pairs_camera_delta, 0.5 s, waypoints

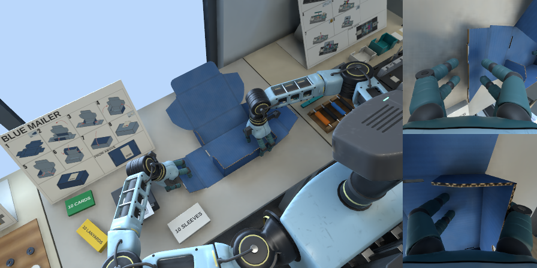R 216 37 1075, 16 63 76, 49 62 -62, 67, tips 19 -43 130, 19 41 131, -19 41 131, -19 -37 130. L -73 153 1019, 46 23 86, 72 -67 -20, 39, tips 19 27 131, 19 -27 131, -19 -27 131, -19 28 131. Base. Camera 1752, -6 -52 -85

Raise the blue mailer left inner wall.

R: position x=+2 y=+6 z=+7 rotation rx=-2.0 ry=+0.7 rz=-0.2 grip=-1 thumb thumb_x=+0 thumb_y=+0 thumb_z=+1 index index_x=+0 index_y=-2 index_z=+0 middle middle_x=+0 middle_y=-3 middle_z=+0 ring ring_x=+0 ring_y=-3 ring_z=+0 | L: position x=+51 y=-59 z=-30 rotation rx=+1.4 ry=+1.6 rz=-1.2 grip=+1 thumb thumb_x=+0 thumb_y=+0 thumb_z=+0 index index_x=+0 index_y=-1 index_z=+0 middle middle_x=+0 middle_y=-1 middle_z=+0 ring ring_x=+0 ring_y=+0 ring_z=+0 | base forward=+0 left=+0 turn_left=+0.0
